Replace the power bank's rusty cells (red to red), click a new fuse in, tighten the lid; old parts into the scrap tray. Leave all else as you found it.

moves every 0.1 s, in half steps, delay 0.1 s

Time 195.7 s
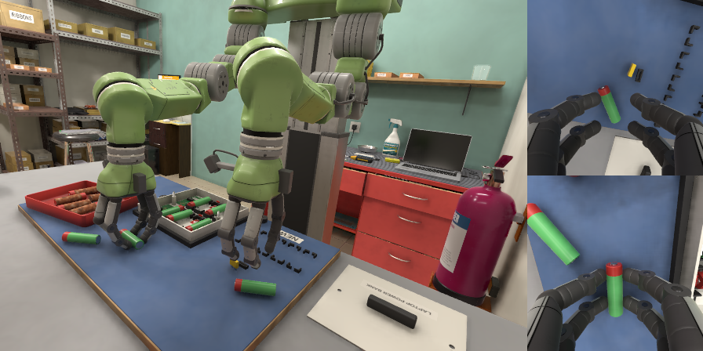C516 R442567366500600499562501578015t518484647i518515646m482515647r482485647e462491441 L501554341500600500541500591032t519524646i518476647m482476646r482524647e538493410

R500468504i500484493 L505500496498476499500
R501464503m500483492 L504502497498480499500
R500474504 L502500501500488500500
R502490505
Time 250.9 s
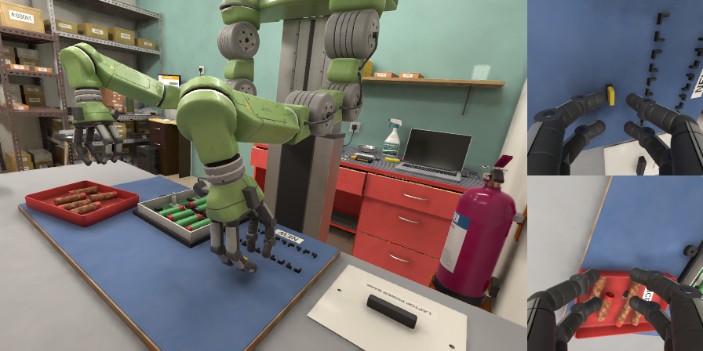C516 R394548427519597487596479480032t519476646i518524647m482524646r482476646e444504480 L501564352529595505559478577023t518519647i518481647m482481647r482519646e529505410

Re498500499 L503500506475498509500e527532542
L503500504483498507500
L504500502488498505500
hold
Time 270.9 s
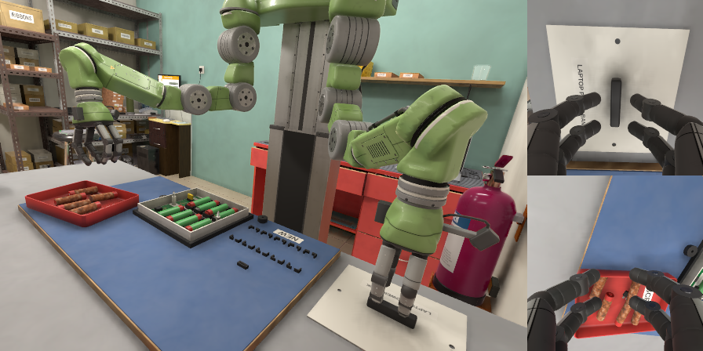C516 R394548427518597487596479480032t519476646i518524647m482524646r482476646e443505480 L556564335501600500440500420032t518524646i518476647m482475647r482524646e555519410

R586514526503540504500 L504528502
R589512525503554504500e583542549 L504526502e500506500
R564510512504574505500 L501518503
R532506495506582506500 L499510502
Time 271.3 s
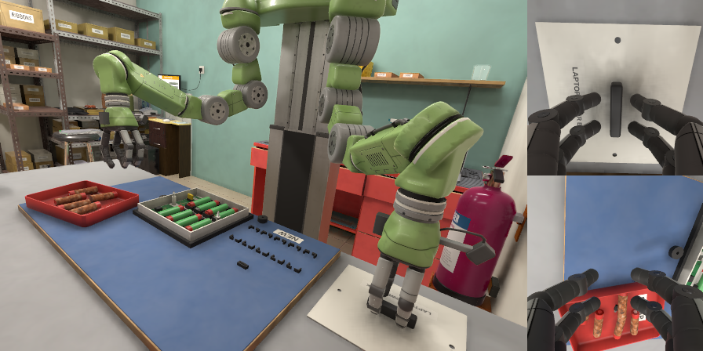C516 R410550432511598483587483453035t519474646i518526647m482526646r482474646e459513489 L557569334501600500439501421032t518524646i518476647m482475647r482524646e556520410

R509504491503556504500 L497506501
hold
R499500502501502498500 Lm500501500
hold
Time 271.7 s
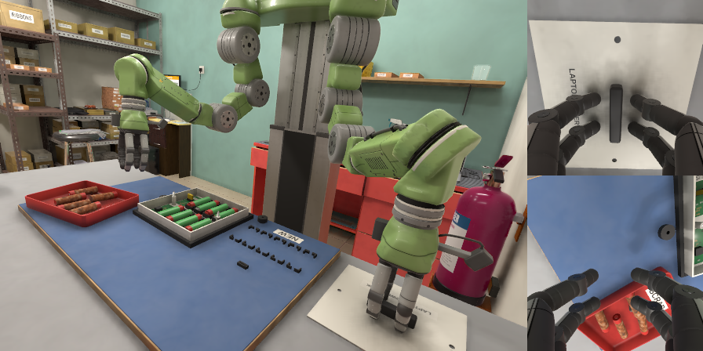C516 R414551431501599483562486423036t519474646i518526647m482526646r482474646e464519491 L557571334501600500439501421032t518524646i518476647m482475647r482524646e555521410

R501500503500500500500
hold
Lm500501500
R502498501 Lr500501501
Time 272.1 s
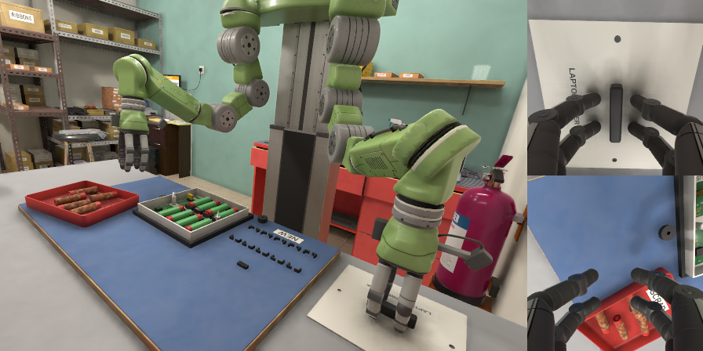C516 R414551431501599484562486423036t519474646i518526647m482526646r482474646e464519491 L557571334501600500439501421032t518524646i518476647m482476647r482524646e555521410

hold
Lt500496500i500506500m500506500r500495500
Lt500490500i500511500m500511500r500490500
Lt500489501i500512500m500512500r500488500
Lt500495501i500501500m500501500r500495500
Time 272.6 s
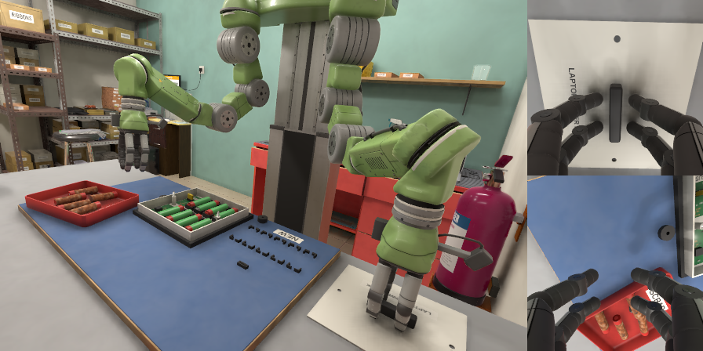C516 R414551431501599484562486423036t519474646i518526647m482526646r482474646e464519491 L556571334501600500439500421028t518522646i518478647m482478647r482522647e555521410

Lt500494498i500510497m500510497r500490497
Lt500487493i500521490m500521490r500480490
Lt500480489i500532483m500532483r500470483
Lt500480490r500470483
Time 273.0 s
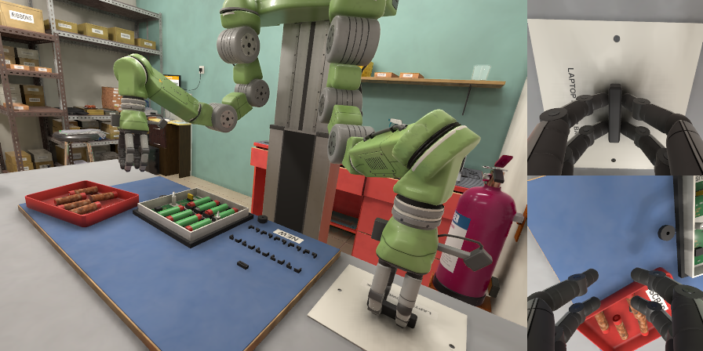C516 R414551431501599484562486423036t519474646i518526647m482526646r482474646e464519491 L557571334501600500439501421011t518513646i518486646m482486646r482513646e555521411

R499500502500504500500
R500500500502514501500 Lr500471484
R501500498502520501500 L499496502
R503500499502522501500 L499492502
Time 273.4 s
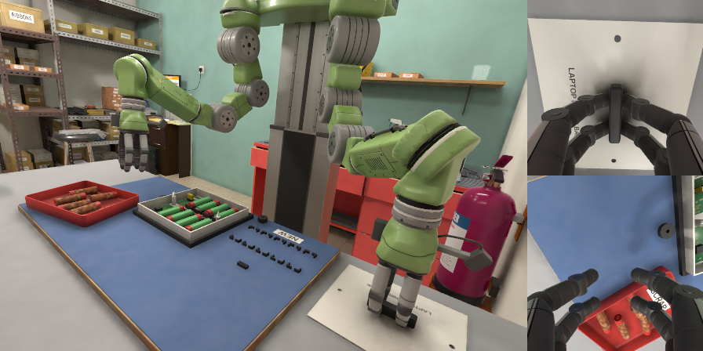C516 R414551430500599484558487420036t519474646i518526647m482526646r482474646e464519491 L557571334501600500439501421008t518512645i518488646m482488645r482512645e555521411

R506500501502522501500 L502488501
R513498500502524501500 L501484503
R516500504502524501500 L501480503
R510500510502524501500 L499476502
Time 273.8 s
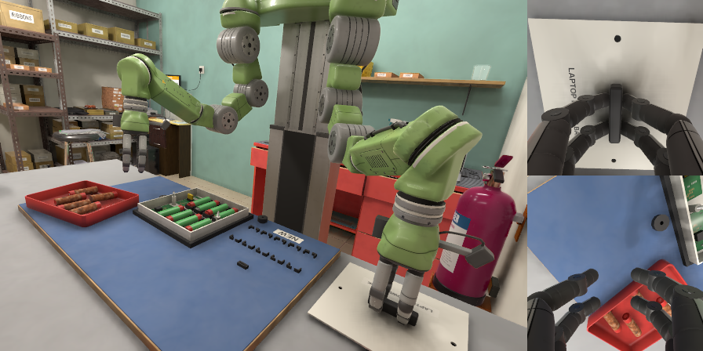C516 R415551430497599486544489411036t519474646i518526647m482526646r482474646e465520491 L557570334501600500439501421008t518512645i518488646m482488645r482512645e555520410

R509500514502526501500 L501474503
R509500514502526501500 L501474503
R505500512502520501500 L501480503
R503500506502510501500 L500488500
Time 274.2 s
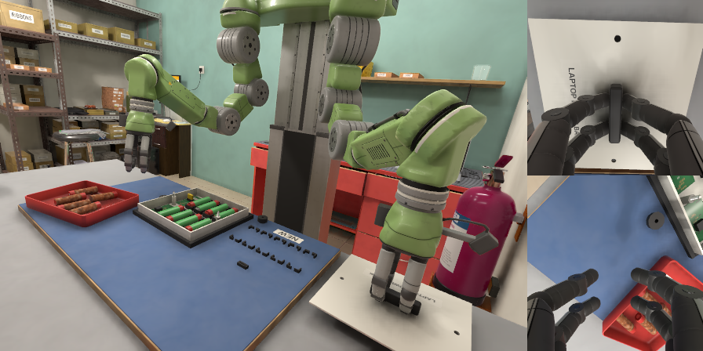C516 R417551432494599488526491404036t519474646i518526647m482526646r482474646e467521493 L557565335501600500439501421008t518512645i518488646m482488645r482512645e555518410

R501500503
hold
hold
hold
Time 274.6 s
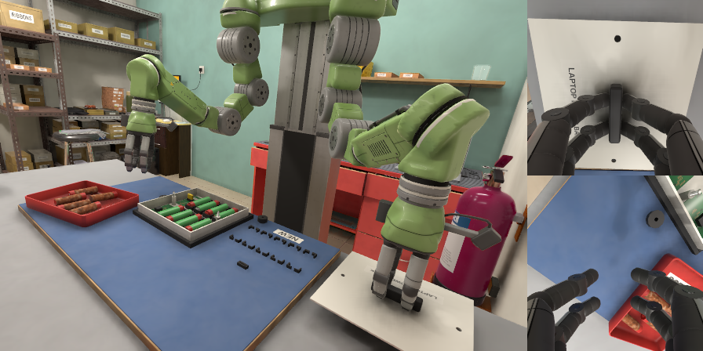C516 R418552433493599490522491403036t519474646i518526647m482526646r482474646e467522493 L557564334501600500439501421008t518512645i518488646m482488645r482512645e555518410

hold
R498500504
hold
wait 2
R502500508501512498500 L497468505
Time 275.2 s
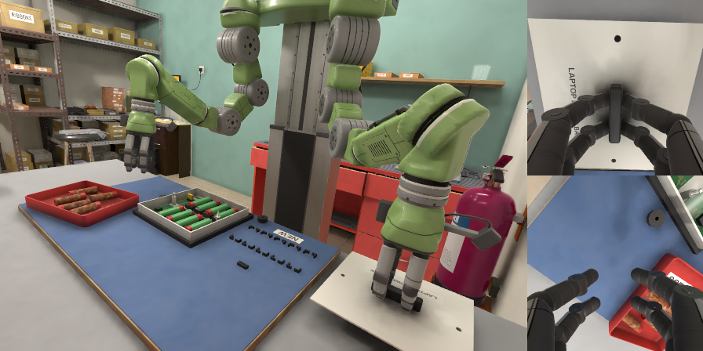C516 R417552433493599490522491403036t519474646i518526647m482526646r482474646e467522493 L557564334501600500439501421008t518512645i518488646m482488645r482512645e556518410

R505500512503524499500e508490507 L491442509
R506500510502530501500e508486507 L470442522e497474501
R506500506502530501500 L449460540
R504500505503532499500 L429482555
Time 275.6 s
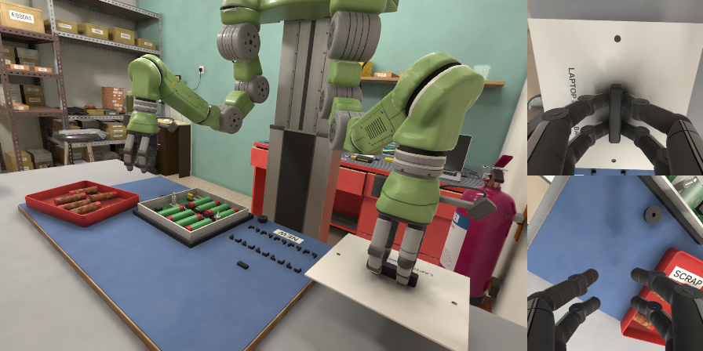C516 R418552434491599492508493401036t519474646i518526647m482526646r482474646e468520494 L554555336501600500439500421008t518512645i518488646m482488645r482512645e555513411

R501498503504532500500 L417492562
R502500501504532500500 L412498566
R504500502503534499500e497502494 L412498566e487486550
R504498502503534499500 L413498564501498503500
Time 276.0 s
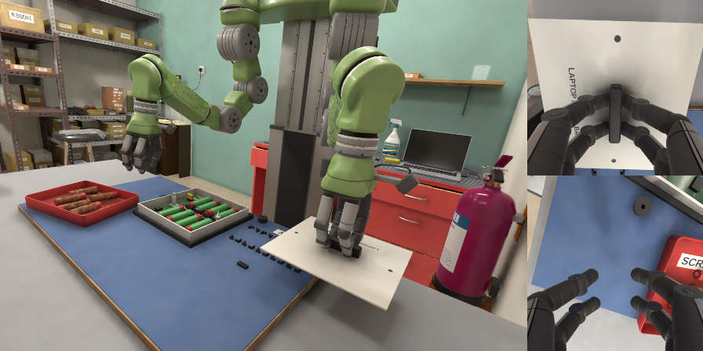C516 R419552434490599498481496402036t519474646i518526647m482526646r482474646e468520493 L535553350501600499439500421008t518512645i518488646m482488645r482512645e551513421

R504498502503534499500 L413500564
R504500502504534497500 L413500564
R504500502504534497500 L412498566502500501500
R504500502503530499500 L413500564
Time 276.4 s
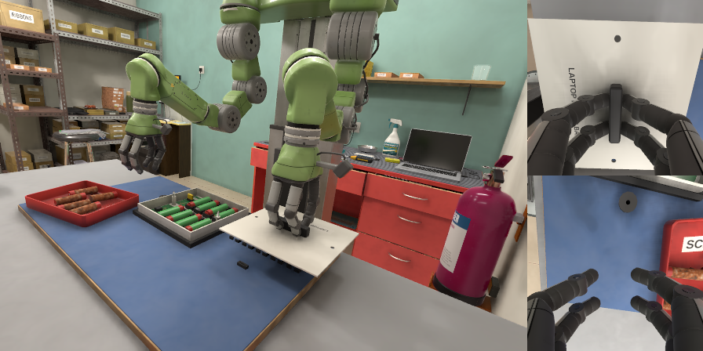C516 R419552435492600503456499410036t519474646i518526647m482526646r482474646e467519491 L516552364501600499440500420008t518512645i518488646m482488645r482512645e549511430

R504498502501522498500 L413500564
R502498501500512500500 L413498564
L412498566
L412500566
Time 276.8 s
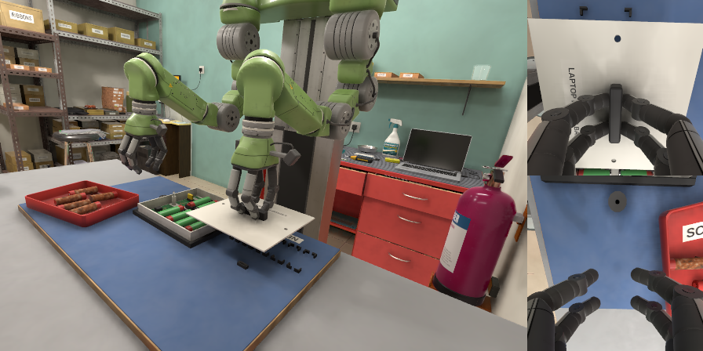C516 R420552435492600505444500417036t519474646i518526647m482526646r482474646e466518490 L497552377501600500440500420008t518512645i518488646m482488645r482512645e546509433

L413500564
L413498564
L416498564
L420500559
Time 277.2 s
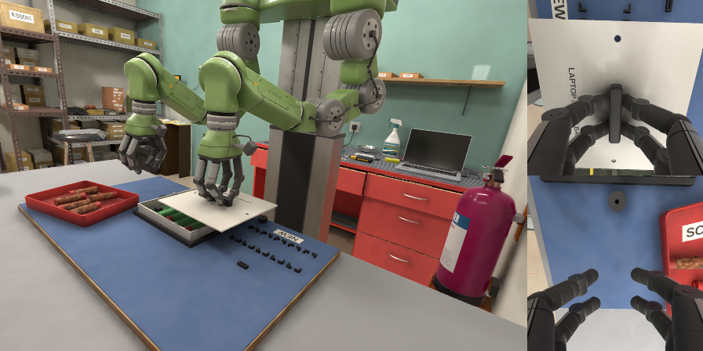C516 R420552435492600505444500417036t519474646i518526647m482526646r482474646e466518490 L479553391501600500440500420008t518512645i518488646m482488645r482512645e541507434

L431502552
L452512538
L472520523
L488518509
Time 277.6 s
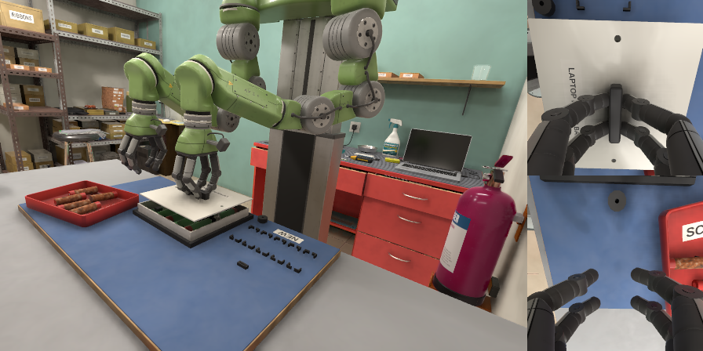C516 R420552435492600505444500417036t519474646i518526647m482526646r482474646e466518490 L465555400501600500440500420008t518512645i518488646m482488645r482512645e533506434

L499512502
L502510501
L502510501
L502510501
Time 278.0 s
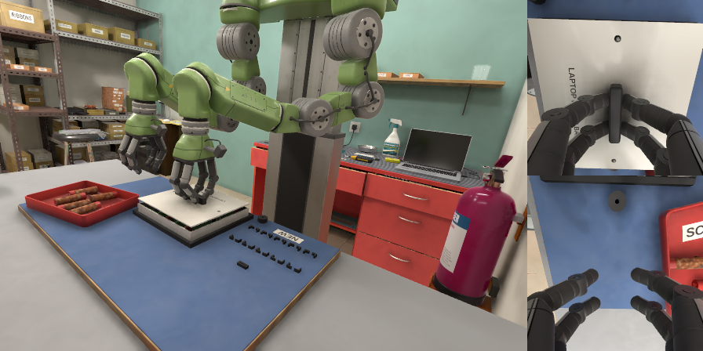C516 R420552435492600505444500417036t519474646i518526647m482526646r482474646e466518490 L464558401501600500440500420008t518512645i518488646m482488645r482512645e533508434

L502508501
L502504501t500482491
L502500501500498500500
hold
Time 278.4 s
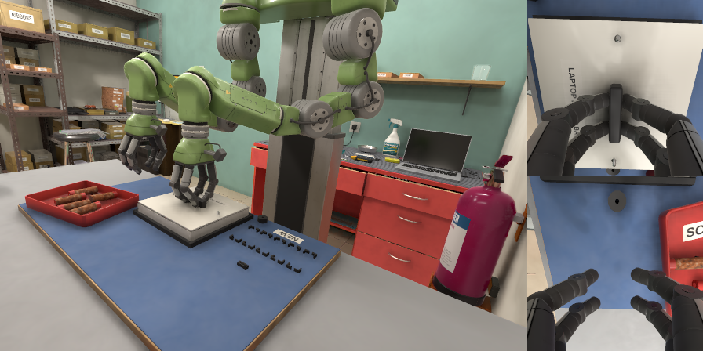C516 R420552435492600505444500417036t519474646i518526647m482526646r482474646e466518490 L464560401500600500440500420008t518512645i518488646m482488645r482512645e533509434

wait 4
L504498500
hold
hold
R509498496 Lt500486494i500522489m500523489r500477489
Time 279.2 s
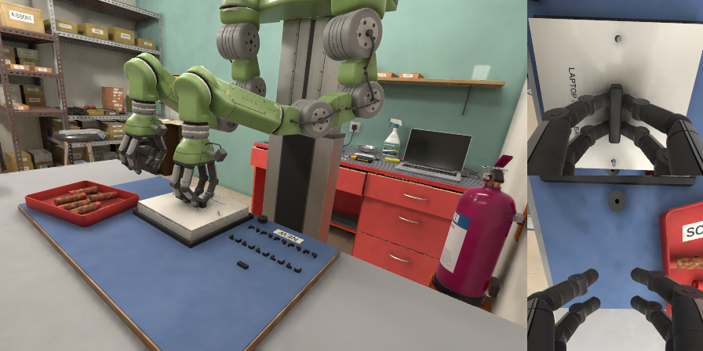C516 R420552435492600505444500417036t519474646i518526647m482526646r482474646e466518490 L465560401500600500441500420008t518512645i518489646m482488645r482512645e533509434

R514500491 L504500500t500495498i500508497m500508497r500492497
R515500492 L504496500t500501500i500499500m500499500r500501500
R514500491e503490499 L503488499t500501500i500499500m500499500r500501500e500500500
R514500491 L503474499t500501500i500498500m500498500r500501500
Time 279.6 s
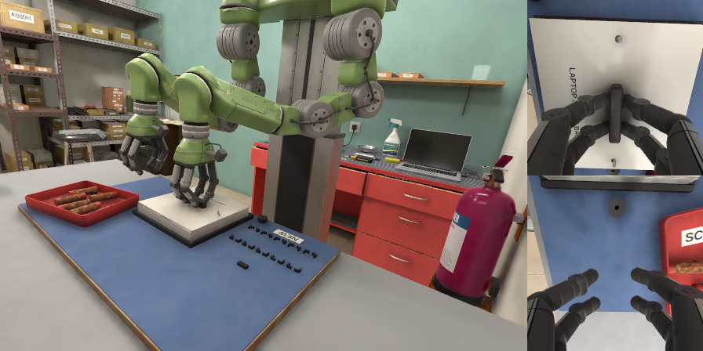C516 R422552433492600505444500417036t519474646i518526647m482526646r482474646e467518490 L465560401500600500441500420010t518514646i518488646m482487646r482513646e533509434

R515500492 L504462500500496500500t500502500i500498500r500502500
R515500492 L518472501500470500500t500506500i500494500m500494500r500506500
R514500491 L532488499501442503500t500510500i500489500m500489500r500510500
R514500491e501492498 L538498498501430503500r500509500e531510510
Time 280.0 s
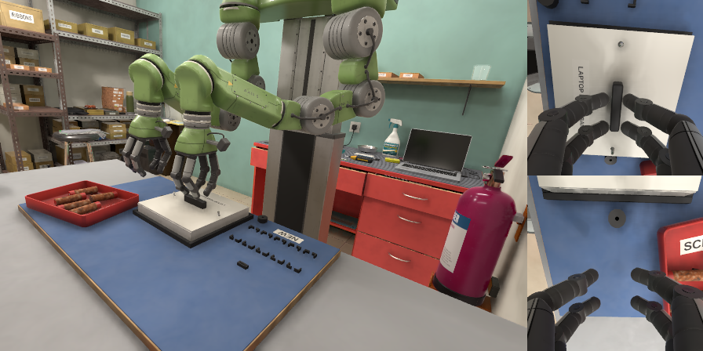C516 R424553431492600505444500417036t519474646i518526647m482526646r482474646e467517489 L466554400500600500448500414016t518517646i518484646m482485646r482516646e534506434

R515500490e503490499 L538500498502430501500t500506500i500493500r500507500e527518510
R515502490e501494498 L539502499502430501500e527518510
R514502491e502498496 L539500499499426502500e532510513
R514502491e501498498 L539500499499424502500e531508514
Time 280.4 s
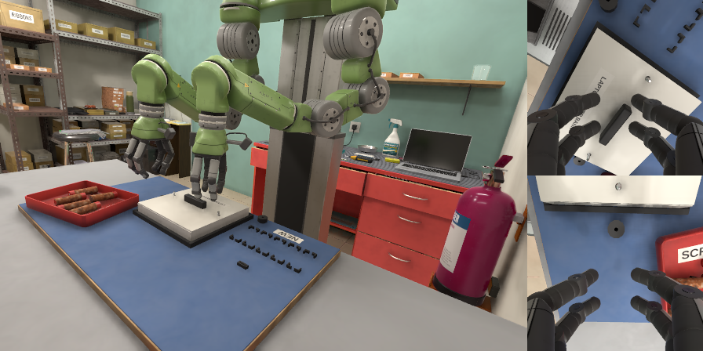C516 R427553429492600505444500417036t519474646i518526647m482526646r482474646e468516489 L474554400498600500498500400035t518525646i518475646m482475646r482525646e541509436

R514502491e501498498 L539498499499424502500e529508513
R515504492e501498498 L539500499500424500500m500499500e528508515
R515502490e502498496 L540500497500424500500e528502515
R515502490e502498496 L540500497499424502500e528504515
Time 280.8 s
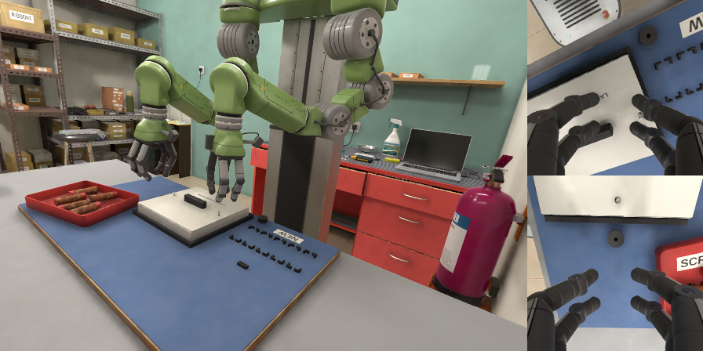C516 R429554427492600505444500417036t519474646i518526647m482526646r482474646e468515489 L481554399497600498546500411035t518526646i518474646m482475646r482526646e548511440

R514504491e501498498 L539500499499424502500e527502517
R514504491e501496498 L541500499497424501500e525504516
R514504491 L539498499498424499500e524500515
R509506496 L539500499498424499500e520502513
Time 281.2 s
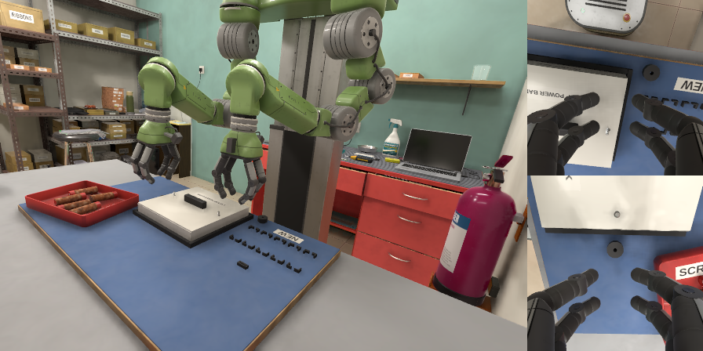C516 R433555424492600505444500417036t519474646i518526647m482526646r482474646e469515488 L491554398497600495590500456035t518526646i518474646m482474646r482526646e554511443

R505506498 L538498498498424499500e517504514
R504508500 L539500499498424499500e517502514
R504508500 L539498499497424501500e517496514
R503508499 L538500500498426499500e516496513
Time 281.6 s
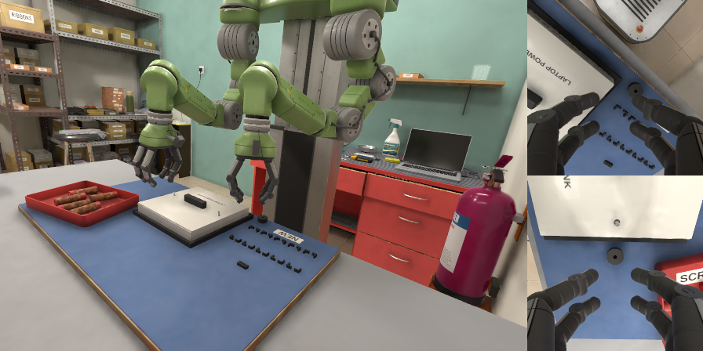C516 R434557424492600505444500417036t519474646i518526647m482526646r482474646e469516488 L499554397501600494599500512035t518526646i518474646m482474646r482526646e558512447

R504506497 L534502500498432499500e510500510
R504508500e502496501 L530506498498440499500e507502508
R504508500e501496503 L526510498498450499500e507502508
R504508500 L521524500498458499500e507504508
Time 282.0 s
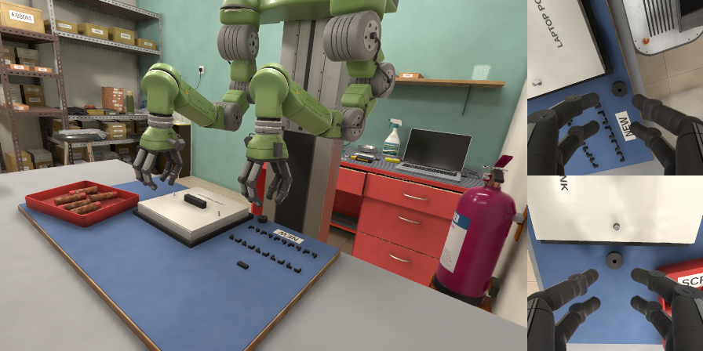C516 R435558423492600505444500417036t519474646i518526647m482526646r482474646e469517488 L506554397504600494584500554035t518526646i518474646m482474646r482526646e561512449

R503508499e500504500 L518536501499468497500e507512508
L511524501500482500500
L504506500500494500500
hold
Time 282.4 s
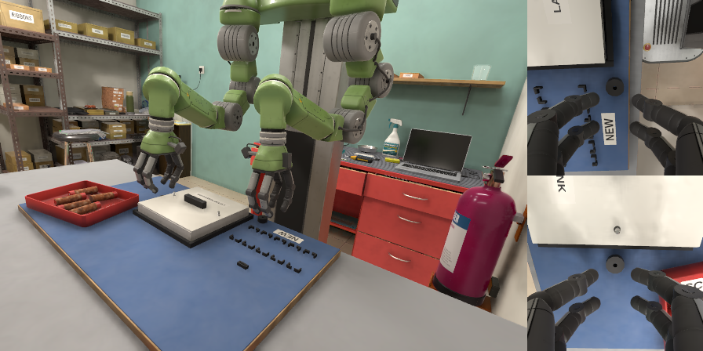C516 R435560423492600505444500417036t519474646i518526647m482526646r482474646e469517488 L510560397506600495565500576035t518526646i518474646m482474646r482526646e562513451

hold
hold
hold
R502512501 L497512505
R502524501 L494526506
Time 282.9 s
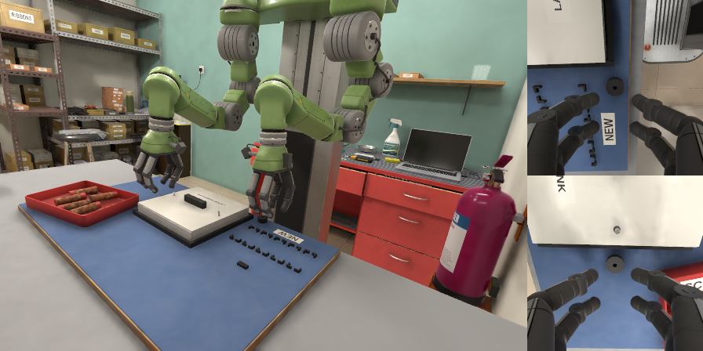C516 R435560423492600505444500417036t519474646i518526647m482526646r482474646e469517488 L510560397507600495564500577035t518526646i518474646m482474646r482526646e562513451

R502528501 L495528504
R502526501 L499526502
R502520501 L501520503
R502512501 L502510501
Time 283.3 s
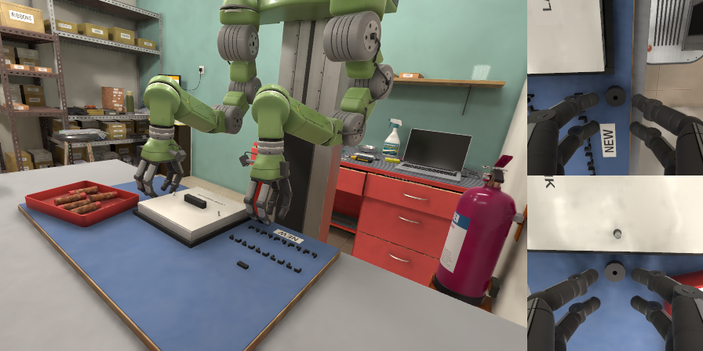C516 R435566423492600505444500417036t519474646i518526647m482526646r482474646e469520489 L510566397507600495564500577035t518526646i518474646m482474646r482526646e562515451

L501504503
hold
hold
hold
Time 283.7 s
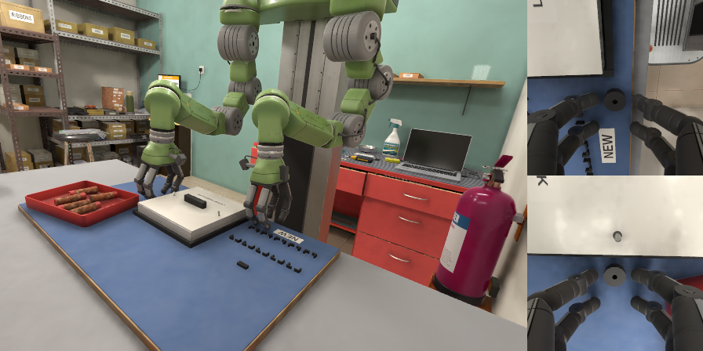C516 R435567422492600505444500417036t519474646i518526646m482526646r482474646e470521489 L510567397507600495564500577036t518526646i518474646m482474646r482526646e563516451

Rt500505500i500495500m500495500r500505500 Lt501496501i500505501m500505501r500496501
Rt500511500i500489500m500489500r500511500 Lt501490501i500510501m500510501r500490501
Rt500511500i500488500m500489500r500511500 Lt500489500i500511500m500511500r500489500
Rt500504499i500492498m500493498r500506498 Lt500496499i500507498m500505498r500495498
R501502503t500509496i500484494m500486494r500514494 Lt500491497i500515495m500513495r500487495
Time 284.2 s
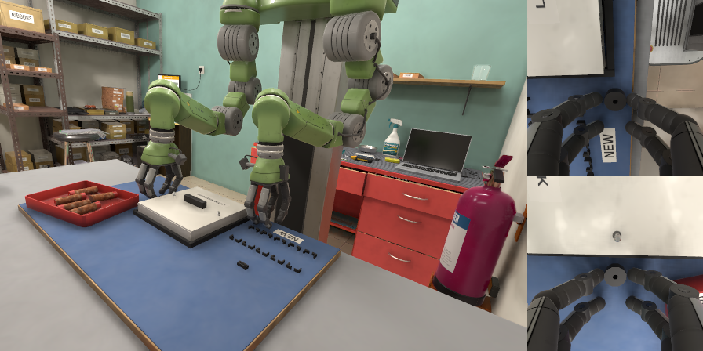C516 R435567422492600505444500417025t519481646i518522647m482520647r482480647e470521489 L509567397506600494564500577027t519520647i518477647m482479647r482521647e563516451

Rt500515493i500475489m500479490r500521490 Lt500486494i500523491m500520492r500481492
Rt500517493m500481491r500520491 Lt500482492i500526489m500522490r500478490
Rt500517493m500487495r500513495 Lm500515493r500485493
Ri500477490 Lt500482492r500487494
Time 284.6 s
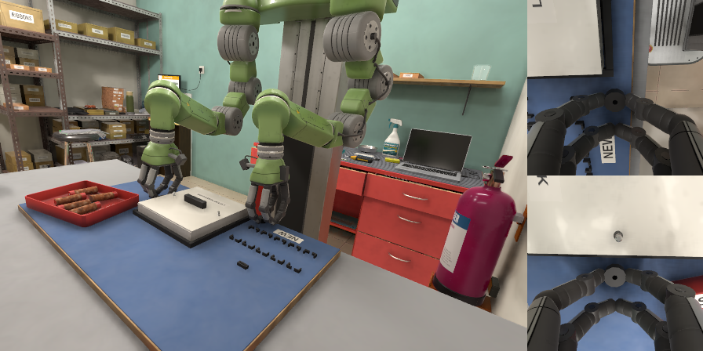C516 R435568423493600505444500417017t519483646i518517646m482506641r482494641e470521489 L510567397506600495564500576018t519516646i518483646m482495642r482506642e563516451

hold
R500498500 L500498500
R500494500 L500494500
R499488502 L500488500
R501482503 L501482503
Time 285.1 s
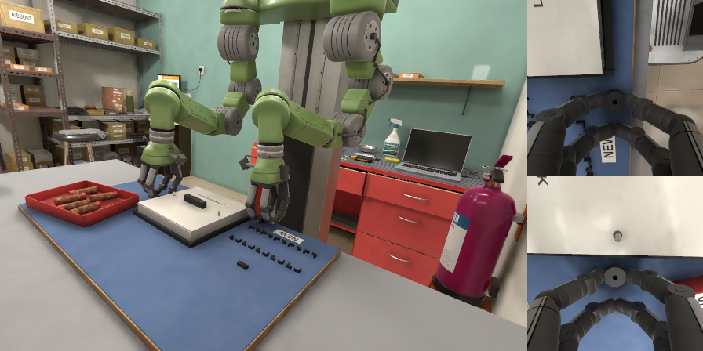C516 R435567422492600505444500417017t519484646i518517646m482505642r482494642e470521489 L510567397507600495564500576017t519516646i518483646m482495642r482506642e563516451

R502474501 L501474503
R502466501 L502466501
R501470503 L502472501
R501486503
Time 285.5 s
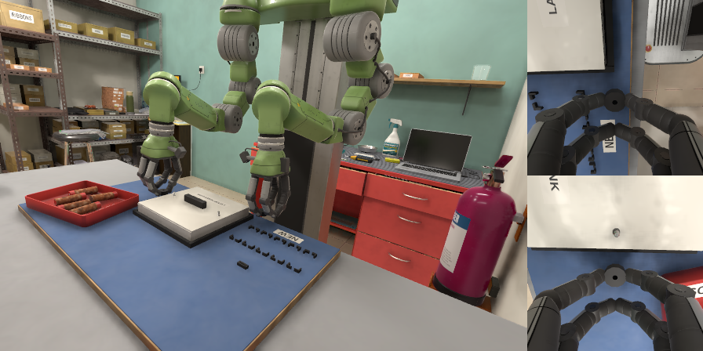C516 R435563422492600505444500417017t519484646i518517646m482505642r482494642e469518488 L510563397506600495564500576017t519516646i518483646m482495642r482506642e562514451

hold
hold
hold
L501498503
R502496501500498500500 L499494502
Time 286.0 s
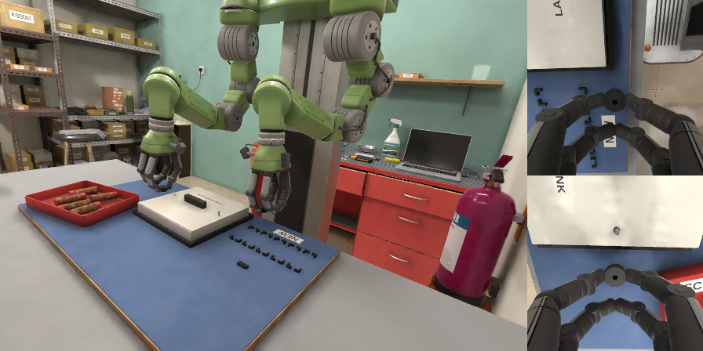C516 R435560423492600505444500417017t519484646i518517646m482505642r482494642e469517488 L510560397507600495564500576017t519516646i518483646m482495642r482506642e562513451

R506476494500484500500 L491474495500508500500
R508458486500468500500 L477456488500520500500
R510464478500456500500 L450464471500540500500
R512480474500448500500 L426482456500560500500
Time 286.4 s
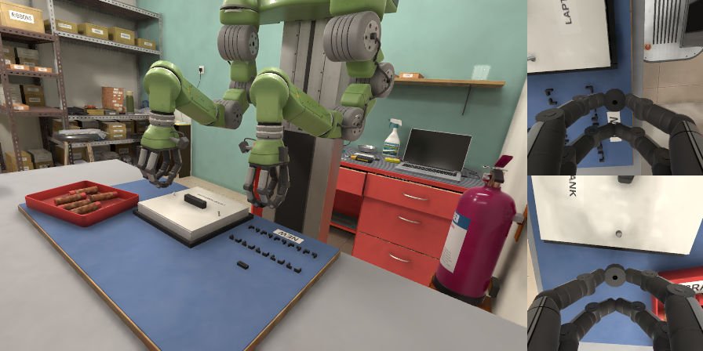C516 R436556421492600504454500411017t519484646i518517646m482505642r482494642e469514487 L507555396506600494570500572017t519516646i518483646m482495642r482506642e560511448

R512490470500438500500 L411492445500572500500
R513496468500432500500 L410496444499572502500
R512498473500440500500 L424498455499562502500
R510498481500454500500 L445498468499548502500
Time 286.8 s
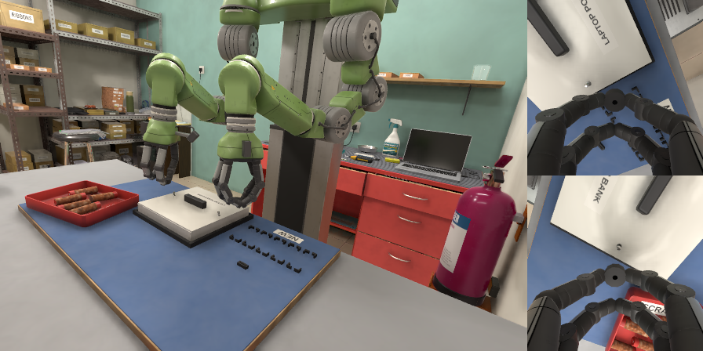C516 R438553414491600501497500400017t519484646i518517646m482505642r482494642e469512484 L489553385503600493595499531017t519516646i518483646m482495642r482505642e545512436

R507496490498474499500 L470498484499528502500
L490498497
L501498503
R502500501
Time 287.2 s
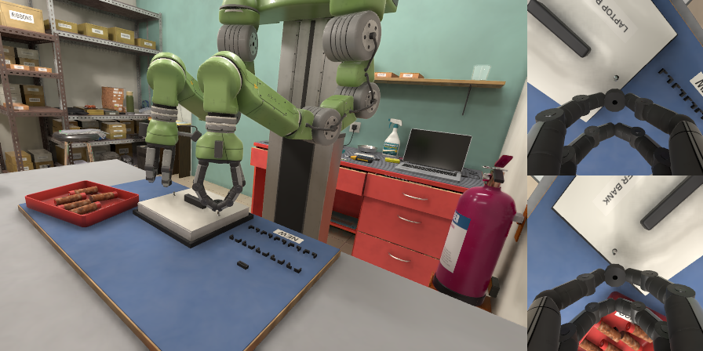C516 R440553411491600498519500402017t519484646i518517646m482505642r482494642e469511483 L481553380501600492600499508017t519516646i518483646m482495642r482505642e538513431

R502502501 L501500503
R512506504 L501506512
R522512505 L502512522
R522514505 L502514522
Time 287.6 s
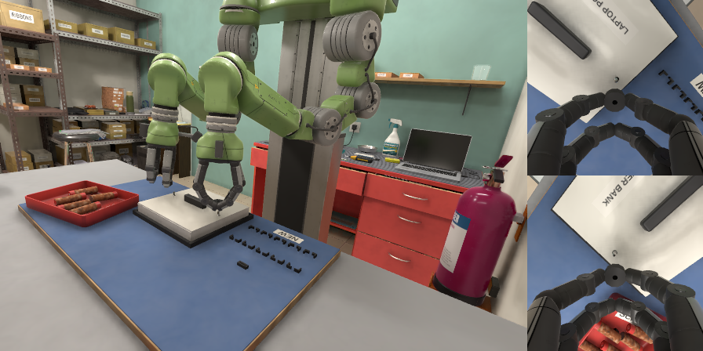C516 R440553411491600498519500402017t519484646i518517646m482505642r482494642e469512483 L481553381501600492600500509017t519516646i518483646m482495642r482505642e539513432

R515512506 L501512514
R507510504 L501510507
R502508501 L501508503
R500508500 L500506500
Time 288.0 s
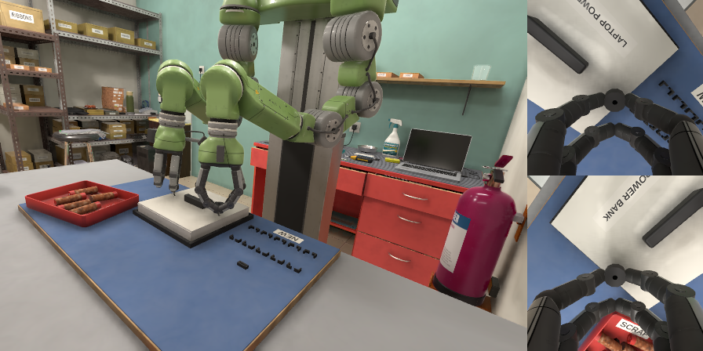C516 R444557412491600498519500402017t519484646i518517646m482505642r482494642e470514485 L482556384501600492600500509017t519516646i518483646m482495642r482505642e541515433

R502506501 L500506500
R501506503t500517493i500478491 L501506503
R501506503 L501506503
R501504503 L502504501
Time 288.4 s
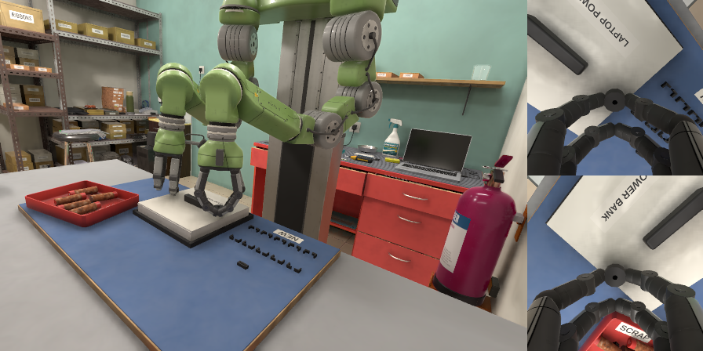C516 R444558412491600498519500402017t519484646i518517646m482505642r482494642e470515485 L481558384501600492600500509017t519516646i518483646m482495642r482505642e541516434

L502502501
hold
hold
Rt500512495i500482493m500491496r500509496 Lt500486495i500519493m500510496r500491496
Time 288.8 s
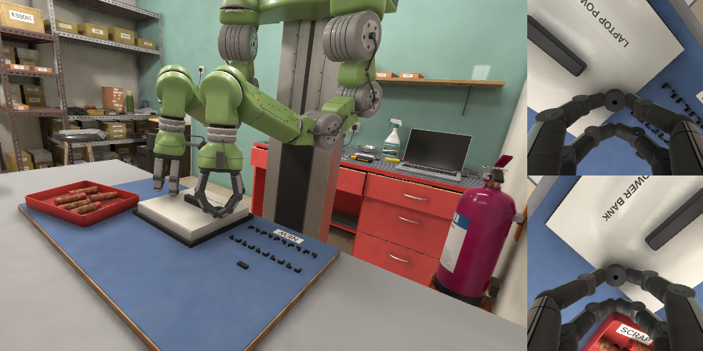C516 R444559412491600498519500402017t519484646i518518646m482505642r482494642e470515485 L481559384501600492600500509017t519516646i518483646m482495642r482505642e541516434

Rt500504499i500494499m500497499r500503499 Lt500495499i500507499m500503499r500497499
Rt500499500i500501500m500501500r500499500 Lt500501500i500499500m500499500r500501500
R502498501t500499500i500501500m500501500r500499500 Lt500502500r500501500
Rt500499500i500502500m500502500r500498500 Lt500502499i500499499m500498499r500502499
Rt500498500i500502500m500502500r500498500 Lt500502500i500499500m500498500r500502500
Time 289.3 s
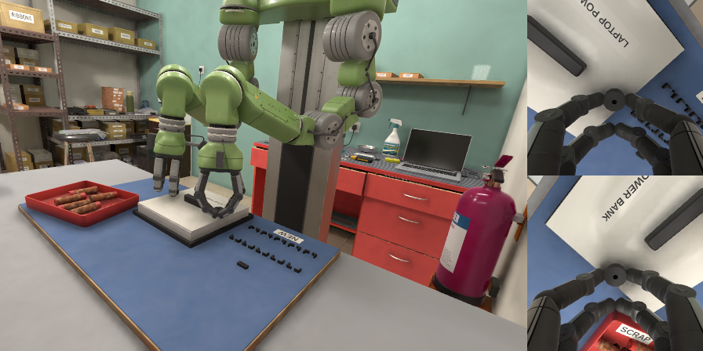C516 R444559412491600498519500402020t519483646i518519647m482507643r482493643e470515485 L481559384501600492600500509021t519517647i518481647m482493643r482507643e541516434

Rt500494500i500505500m500508501r500492501 Lt500505500i500495500m500492501r500508501
Rt500492500i500506500m500513502r500487502 Lt500506500i500493500m500487503r500513503
Rt500495500i500503500m500513503r500487503 Lt500505500i500495500m500487503r500513503
Rm500510502r500490502 Li500499500m500490503r500510503
Rm500506502r500494502 Lm500494502r500506502
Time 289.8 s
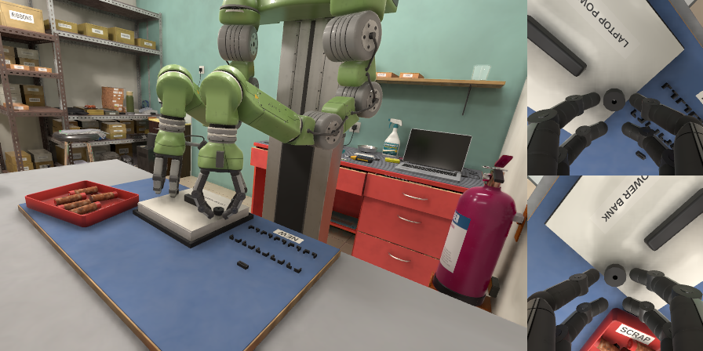C516 R444559412491600498519500402033t519476646i518524647m482516644r482484644e470515485 L481559384501600492600500509032t519523646i518475647m482484644r482516644e541516434

Rm500504501 Li500501500m500496501r500504501
R504500505r500498501 L497498505
R518500521 L482498520
R528500536r500499500 L470500531
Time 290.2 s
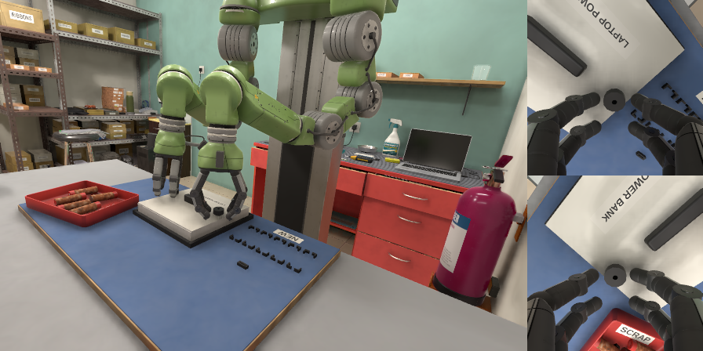C516 R444559412491600498519500402034t519475646i518525647m482524647r482476647e471515485 L481559384501600492600500509034t519525646i518475647m482476646r482524646e541516434

R513500527 L475500516
R490500510 L491498491
R478500495 L505498478
R474500486502500501500e492490482 L511500472
